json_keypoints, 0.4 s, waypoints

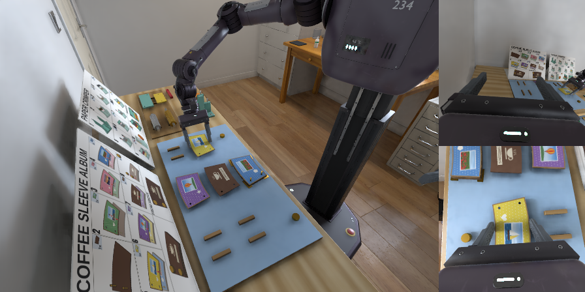R 451 -368 34, 14 50 -85, 96 -26 0, 77. L 402 293 271, 86 -51 -7, -49 -86 14, 110. Base. Camera 803 205 571, -47 -60 -64, -77 64 -3
{"right": {"points": [434.4, -428.2, 136.8, 404.5, -355.2, 34.1, 498.1, -380.8, 34.5]}, "left": {"points": [299.0, 354.1, 279.6, 370.0, 237.5, 279.8, 434.3, 349.1, 261.9]}, "base": [0.0, 0.0, 0.000]}

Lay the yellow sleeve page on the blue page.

{"right": {"points": [432.3, -418.2, 163.3, 406.7, -346.4, 60.6, 491.7, -369.6, 61.0]}, "left": {"points": [299.1, 353.9, 279.6, 370.0, 237.4, 279.8, 434.3, 348.9, 262.0]}}
